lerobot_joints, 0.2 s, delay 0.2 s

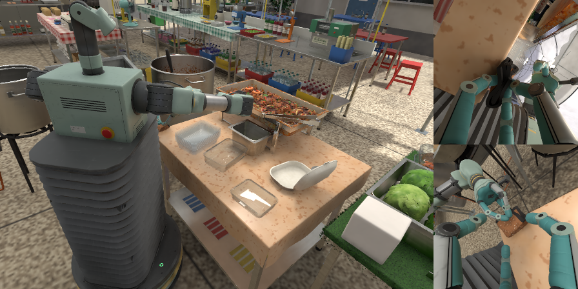R joints 67 56 -87 129 -135 49 -6, 442 -98 792, 33 62 -71, -17 -70 -70, 78, tips 0 -46 147, 41 24 146, -41 24 147. L joints 55 12 -78 41 -62 102 -85, 465 -47 725, -46 -88 -10, 74 -44 50, 7, tips 0 8 146, 18 -10 147, -5 -1 147. Torso joints 253. Camera -740 -488 1449, 82 7 -56, 12 -99 5
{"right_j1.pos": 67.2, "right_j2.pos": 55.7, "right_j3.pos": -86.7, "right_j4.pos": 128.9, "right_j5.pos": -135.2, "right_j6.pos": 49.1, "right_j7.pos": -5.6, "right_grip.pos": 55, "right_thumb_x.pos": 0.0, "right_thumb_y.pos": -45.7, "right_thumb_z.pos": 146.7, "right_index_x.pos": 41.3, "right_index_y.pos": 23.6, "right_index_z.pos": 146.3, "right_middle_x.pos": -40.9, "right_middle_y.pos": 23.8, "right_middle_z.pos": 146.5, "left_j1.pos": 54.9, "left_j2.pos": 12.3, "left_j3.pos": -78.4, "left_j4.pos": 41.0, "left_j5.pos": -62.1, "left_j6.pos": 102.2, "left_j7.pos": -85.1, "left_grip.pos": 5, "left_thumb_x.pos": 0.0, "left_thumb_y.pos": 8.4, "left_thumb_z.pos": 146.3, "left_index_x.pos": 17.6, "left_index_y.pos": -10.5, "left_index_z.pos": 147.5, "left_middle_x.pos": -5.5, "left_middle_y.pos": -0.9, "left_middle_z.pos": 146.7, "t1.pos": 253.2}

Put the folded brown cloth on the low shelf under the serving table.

{"right_j1.pos": 75.5, "right_j2.pos": 63.7, "right_j3.pos": -92.2, "right_j4.pos": 127.1, "right_j5.pos": -108.6, "right_j6.pos": 36.2, "right_j7.pos": -38.9, "right_grip.pos": 54, "right_thumb_x.pos": 0.0, "right_thumb_y.pos": -45.9, "right_thumb_z.pos": 146.6, "right_index_x.pos": 40.4, "right_index_y.pos": 22.9, "right_index_z.pos": 146.3, "right_middle_x.pos": -40.7, "right_middle_y.pos": 23.5, "right_middle_z.pos": 146.3, "left_j1.pos": 56.3, "left_j2.pos": 13.4, "left_j3.pos": -77.1, "left_j4.pos": 45.7, "left_j5.pos": -61.2, "left_j6.pos": 104.3, "left_j7.pos": -86.4, "left_grip.pos": 0, "left_thumb_x.pos": 0.0, "left_thumb_y.pos": -2.3, "left_thumb_z.pos": 140.8, "left_index_x.pos": 2.1, "left_index_y.pos": -0.7, "left_index_z.pos": 139.7, "left_middle_x.pos": 8.7, "left_middle_y.pos": 5.2, "left_middle_z.pos": 137.7, "t1.pos": 252.0}
